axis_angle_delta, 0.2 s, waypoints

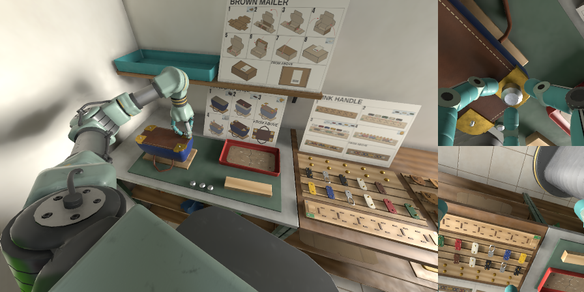R 330 -350 1118, 0 0 -100, 0 100 0, 142, tips 0 -82 147, 71 41 146, -71 41 146. L 459 431 959, 0 0 -100, 100 2 0, 34, tips 0 25 146, 22 -12 147, -22 -12 147. Base. Camera 94 41 1405, 59 35 -72, 50 -86 0

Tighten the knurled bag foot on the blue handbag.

right position: 0.0 0.0 0.0; thumb: 0.0 0.0 0.0; index: 0.0 0.0 0.0; middle: 0.0 0.0 0.0
left position: 0.0 0.0 -0.1; rotation: 0.00 0.00 1.00 39.0; gripper: 3.4; thumb: 0.0 0.0 0.0; index: 0.0 0.0 0.0; middle: 0.0 0.0 0.0
base: 0.0 0.0 0.0
